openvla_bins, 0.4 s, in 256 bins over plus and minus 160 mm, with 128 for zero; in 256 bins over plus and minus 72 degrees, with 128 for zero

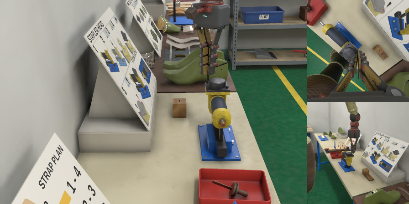R 159 -98 1152, 2 92 39, -71 -26 66, 3. Base. Camera 1355, -3 -92 -39

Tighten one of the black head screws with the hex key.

124 128 129 126 45 93 0 128 128 128
